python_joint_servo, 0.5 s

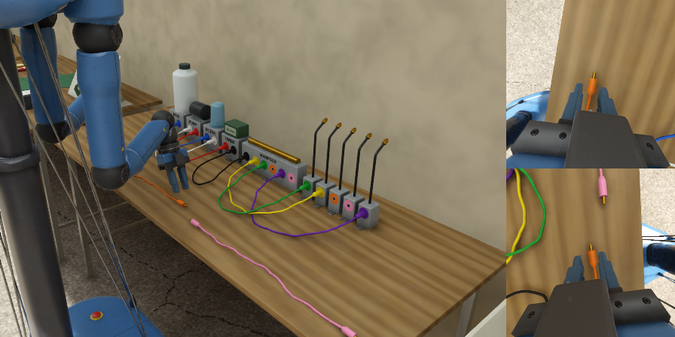R joints -32 -10 113 -19 -112 113, 332 -135 69, 2 -34 -94, -100 -6 0, 28. L joints 39 -10 113 -16 -91 52, 303 474 69, -2 34 -94, 100 4 -1, 28. Torso joints 742. Base. Camera -427 -1394 822, 59 69 -43, 76 -65 0
right.servo_j([-0.564, -0.166, 1.968, -0.329, -1.961, 1.977])
right.gripper.move(0.028)
left.servo_j([0.674, -0.172, 1.973, -0.283, -1.595, 0.904])
left.gripper.move(0.028)
torso.move(0.742)
base.move(0.000, 0.000, 0.000)

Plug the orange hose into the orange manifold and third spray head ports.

right.servo_j([-0.579, -0.166, 1.884, -0.313, -1.884, 2.036])
left.servo_j([0.662, -0.174, 1.890, -0.284, -1.507, 0.932])
